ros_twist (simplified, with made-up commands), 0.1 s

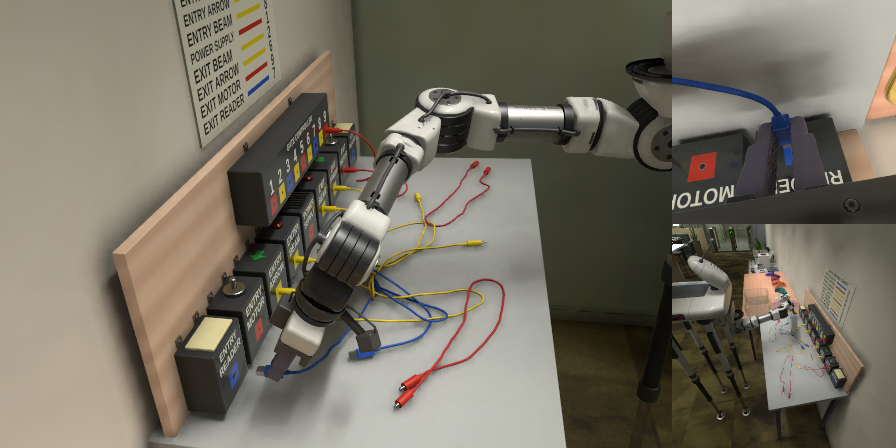R 793 422 64, 52 2 -86, -4 100 0, 13. Base. Camera 516 1052 643, 24 -85 -47, -97 -23 -8

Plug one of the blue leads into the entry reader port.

twist: {linear: {x: 0.077, y: 0.002, z: -0.021}, angular: {x: 0.00, y: 0.00, z: 0.00}}
gripper: {position: 0.000}
cmd_vel: {linear: {x: 0.000, y: 0.000}, angular: {z: 0.00}}
